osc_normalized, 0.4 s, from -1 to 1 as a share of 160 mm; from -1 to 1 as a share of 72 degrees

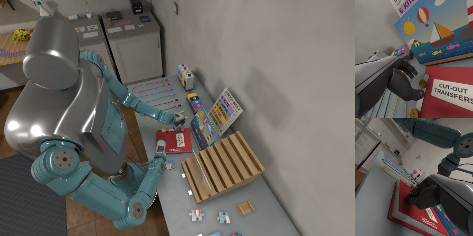R 324 53 38, 12 50 -86, 19 84 51, 0, tips 15 47 122, 25 52 126, 5 49 125. L 433 166 75, 0 0 -100, -67 -74 0, 46, tips 15 -16 124, 24 -77 125, 6 -77 125. Base. Camera 362 -462 1020, 6 59 -80, 100 -8 1

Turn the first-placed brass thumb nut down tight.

[0.000, 0.000, 0.000, 0.000, 0.000, 0.000, 1.00, 0.000, 0.000, 0.000, 0.000, 0.000, 0.000, 0.000, 0.000, 0.000, -0.001, 0.000, -0.099, 0.000, 0.000, 0.000, 0.43, -0.001, -0.077, 0.000, 0.000, 0.059, 0.000, 0.000, 0.065, 0.000, 0.000, 0.000, 0.000]
